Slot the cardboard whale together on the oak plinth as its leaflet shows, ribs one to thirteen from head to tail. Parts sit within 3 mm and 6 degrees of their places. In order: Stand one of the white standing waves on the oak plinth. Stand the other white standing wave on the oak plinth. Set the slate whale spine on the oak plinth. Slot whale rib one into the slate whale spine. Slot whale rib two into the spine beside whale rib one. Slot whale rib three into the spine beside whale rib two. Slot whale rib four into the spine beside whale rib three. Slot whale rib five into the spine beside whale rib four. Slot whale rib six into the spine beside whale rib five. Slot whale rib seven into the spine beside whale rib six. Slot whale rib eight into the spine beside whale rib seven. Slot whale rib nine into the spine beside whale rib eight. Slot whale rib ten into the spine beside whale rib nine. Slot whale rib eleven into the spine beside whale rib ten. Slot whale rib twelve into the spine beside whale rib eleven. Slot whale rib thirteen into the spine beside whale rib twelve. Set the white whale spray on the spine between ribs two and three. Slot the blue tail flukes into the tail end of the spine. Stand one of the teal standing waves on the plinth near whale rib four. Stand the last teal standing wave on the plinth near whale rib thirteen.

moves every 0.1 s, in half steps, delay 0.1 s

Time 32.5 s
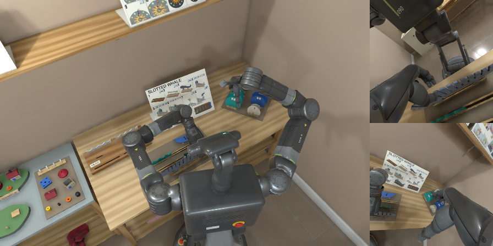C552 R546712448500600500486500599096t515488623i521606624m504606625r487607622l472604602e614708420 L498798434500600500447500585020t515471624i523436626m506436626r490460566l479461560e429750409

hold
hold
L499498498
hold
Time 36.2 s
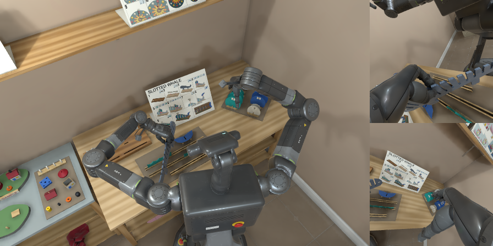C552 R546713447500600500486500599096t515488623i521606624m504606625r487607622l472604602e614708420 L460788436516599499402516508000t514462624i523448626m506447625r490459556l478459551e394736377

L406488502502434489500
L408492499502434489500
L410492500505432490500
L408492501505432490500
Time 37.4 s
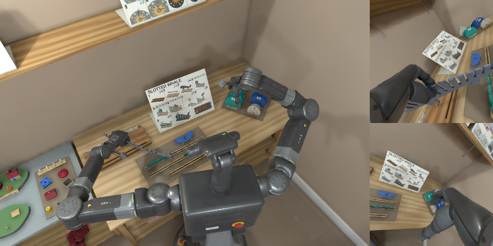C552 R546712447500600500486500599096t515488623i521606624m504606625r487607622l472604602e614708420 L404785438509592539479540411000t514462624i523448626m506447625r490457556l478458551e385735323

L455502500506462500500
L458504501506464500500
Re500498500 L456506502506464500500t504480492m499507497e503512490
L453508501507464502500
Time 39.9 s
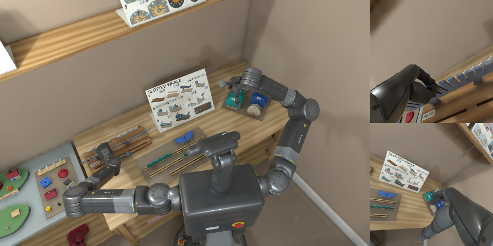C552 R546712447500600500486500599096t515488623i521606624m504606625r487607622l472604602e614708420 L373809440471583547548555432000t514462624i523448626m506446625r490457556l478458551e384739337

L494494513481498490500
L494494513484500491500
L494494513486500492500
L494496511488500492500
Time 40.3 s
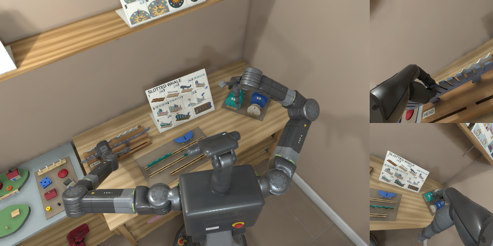C552 R546712447500600500486500599096t515488623i521606624m504606625r487607622l472604602e614708420 L372808442477590537552544427000t514462624i523448626m506446625r490457556l478458551e384738337

L492494514488500492500
L494496511488500492500
L492496514489500494500
L494498511489500494500
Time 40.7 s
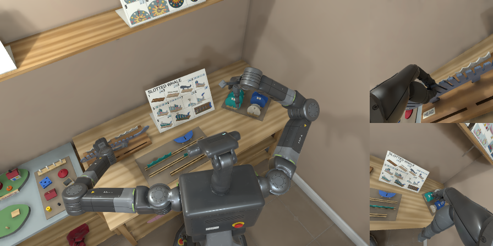C552 R546712447500600500486500599096t515488623i521606624m504606625r487607622l472604602e614708420 L371807444482594530554535423000t514462624i523448626m506446625r490457556l478458551e384737340

L492498512489500494500
L494498511487500494500
L494498511487500494500
L494500511489500494500
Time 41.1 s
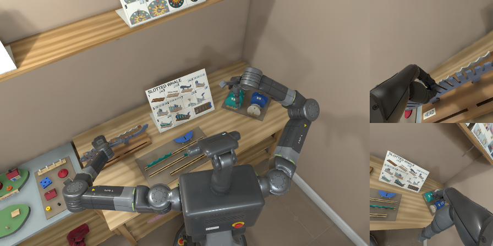C552 R546712447500600500486500599096t515488623i521606624m504606625r487607622l472604602e614708420 L370806446486596523555527421000t514462624i523448626m506446625r490457556l478458551e384736343

L492500512489500494500
L492500512489498494500
L492502512487498494500t504481493i497512495
L494502511487500494500
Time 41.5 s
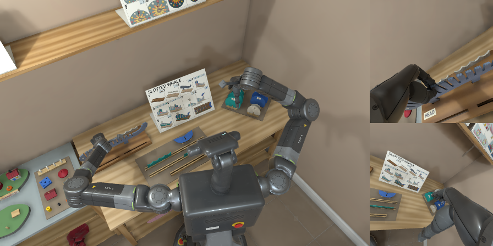C552 R546712447500600500486500599096t515488623i521606624m504606625r487607622l472604602e614708420 L368805448491598517556519420000t514462624i523448626m506446625r490457556l478458551e384734347

L494504511489500494500
L493506509489500494500
L491506510489500494500
L491508510490500495500
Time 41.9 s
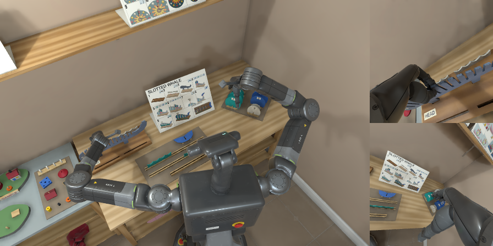C552 R546712447500600500486500599096t515488623i521606624m504606625r487607622l472604602e614708420 L367805450495599510557511418000t514462624i523448626m505447625r490457556l478458551e385733352

L493510509492500497500
L502498499500500500500
L503500492500500500500
hold
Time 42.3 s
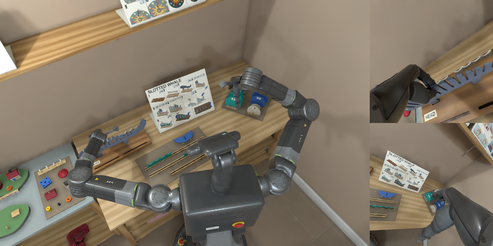C552 R546712447500600500486500599096t515488623i521606624m504606625r487607622l472604602e614708420 L366805452497600507557508418000t514462624i523448626m505447625r490457556l478458551e385733353

hold
hold
hold
L501502497498498501500
L500500496496498500500
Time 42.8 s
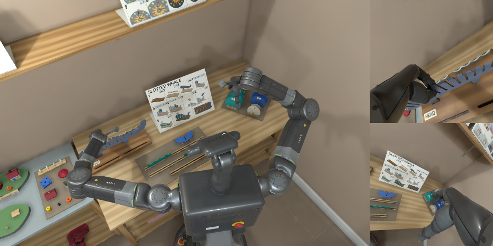C552 R546712447500600500486500599096t515488623i521606624m504606625r487607622l472604602e614708420 L366805451497600507557507418000t514462624i523448626m505447625r490457556l478458551e385733353

hold
L501498497
L501494497
hold
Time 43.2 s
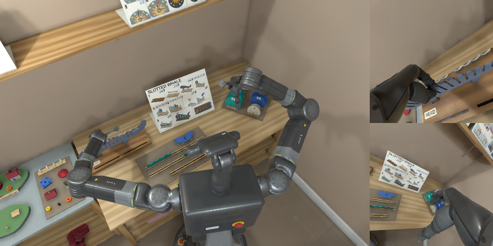C552 R546712447500600500486500599096t515488623i521606624m504606625r487607622l472604602e614708420 L366805451498600505557506418000t514462624i523448626m505447625r490457556l478458551e385732354

L501492497m500506498
L502492499
hold
hold
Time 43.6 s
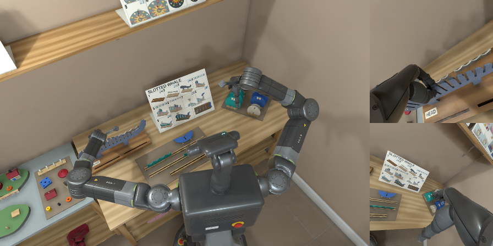C552 R546712447500600500486500599096t515488623i521606624m504606625r487607622l472604602e614708420 L366804451498600505557506418000t514462624i523448626m506446626r490457556l478458551e385732353

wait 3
L504496499
hold
hold
L502496499
hold
hold
L513494482517500511500
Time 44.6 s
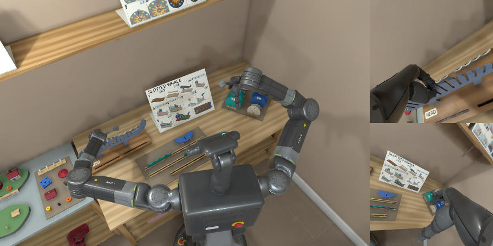C552 R546712447500600500486500599096t515488623i521606624m504606625r487607622l472604602e614708420 L366804451498600505557506418000t514462624i523448626m506446626r490457556l478458551e385732353

L521490466533500519500
L529488452544500526500
L530488454546498525500t503481493m500507497
L528490457544498526500
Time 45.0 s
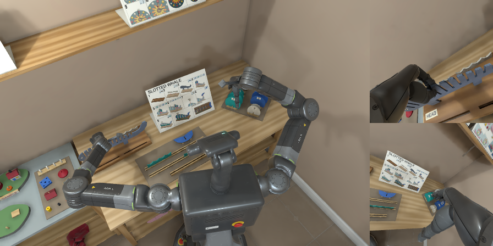C552 R545712447500600500486500599096t515488623i521606624m504606625r487607622l472604602e614708420 L369803447487597522556526421000t514462624i523448626m506446626r490457556l478458551e384735342

L529494463542500525500
L519514478528502517500
L512534491514502508500
L503530501
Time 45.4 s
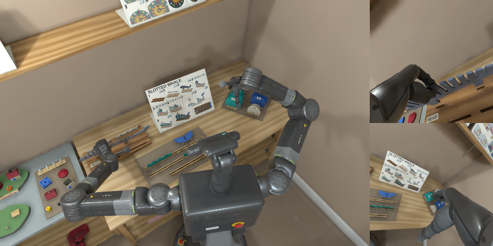C552 R546712447500600500486500599096t515488623i521606624m504606625r487607622l472604602e614708420 L373803440472584547550555433000t514462624i523448626m506446626r490457556l478458551e384738334

Lm499508496
hold
hold
hold
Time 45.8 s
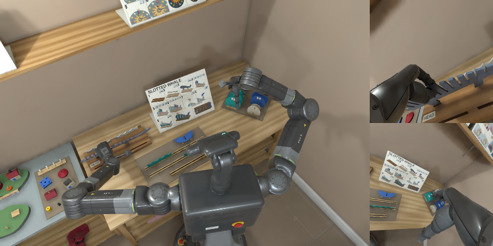C552 R545712447500600500486500599096t515488623i521606624m504606625r487607622l472604602e614708420 L373806440472583548549555433000t514462624i523448626m506446626r490457556l478458551e384739335

L502500499502498499500
L502506499504496500500
L502510499505494502500
L502508499505496502500
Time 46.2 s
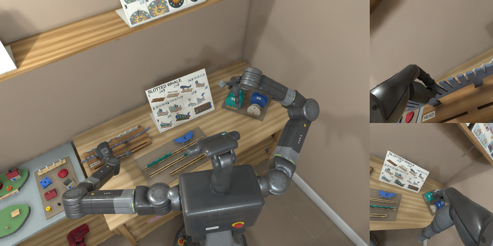C552 R546712447500600500486500599096t515488623i521606624m504606625r487607622l472604602e614708420 L373807440471582549550556435000t514462624i523448626m506446626r490457556l478458551e384739337

L502506499
L501504497499500498500
L503500497495500498500
L501496502489500494500
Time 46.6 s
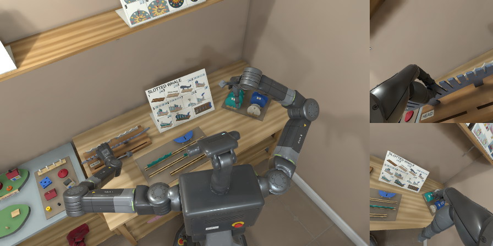C552 R546712447500600500486500599096t515488623i521606624m504606625r487607622l472604602e614708420 L373809440470582550551558436000t514462624i523448626m506446626r490457556l478458551e384739338

L497492508484500491500
L494490511483500489500
L494492511486500491500
L494492511488500492500
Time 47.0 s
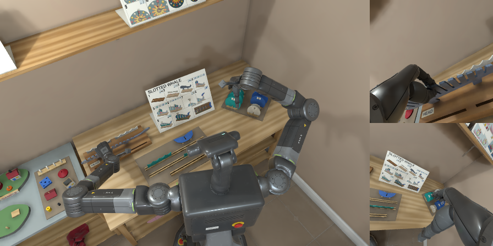C552 R546712447500600500486500599096t515488623i521606624m504606625r487607622l472604602e614708420 L372808441475588541554547431000t514462624i523448626m506446626r490457556l478458551e384738338

L494492511488500492500
L495492510488500492500
L495492510489500494500
L494492511489500494500
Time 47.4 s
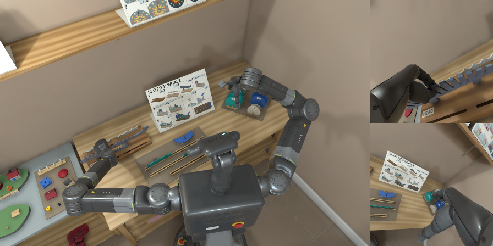C552 R545712447500600500486500599096t515488623i521606624m504606625r487607622l472604602e614708420 L371807443481592534557539427000t514462624i523448626m506446626r490457556l478458551e384738339

L494492513489500494500t505481492i498511495
L494494513489500494500
L496494512489500494500
L495492510489500494500
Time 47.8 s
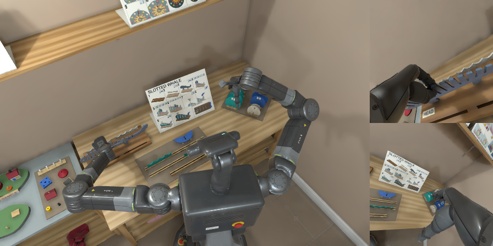C552 R546712447500600500486500599096t515488623i521606624m504606625r487607622l472604602e614708420 L370807445485595527558530424000t514462624i524448626m506447626r490457556l478458551e384737342

L495494510489500494500
L494494511489500494500
L494494511489500494500
L494494511489500494500
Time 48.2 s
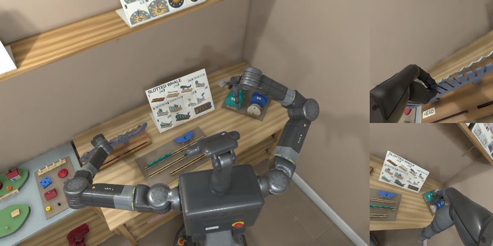C552 R546712447500600500486500599096t515488623i521606624m504606625r487607622l472604602e614708420 L368806448489598519559522422000t515462624i524448626m506447626r490457556l478458551e384735346

L495496510489500494500
L495498510491500493500
L496498512492500495500
L494498511492498495500
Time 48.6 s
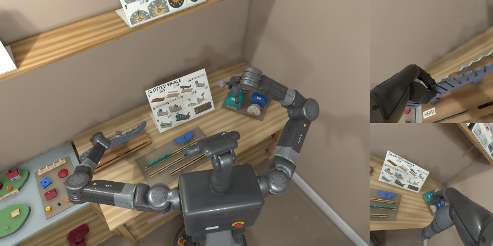C552 R546712447500600500486500599096t515488623i521606624m504606625r487607622l472604602e614708420 L367806450494599512560514421000t515462624i524448626m506447626r490457556l478458551e385734350

L495498510492500495500
L495498508
L498500507500500500500
L500504504
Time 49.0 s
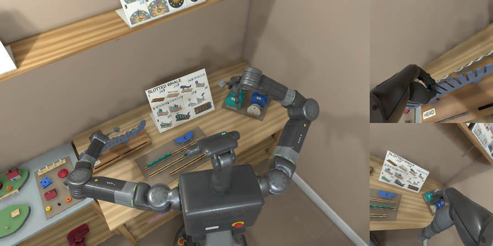C552 R546712447500600500486500599096t515488623i521606624m504606625r487607622l472604602e614708420 L366807452497600508560508421000t515462624i524448626m506447626r490457556l478458551e385734354

L501506502
L500506500
L500506500
L502504499
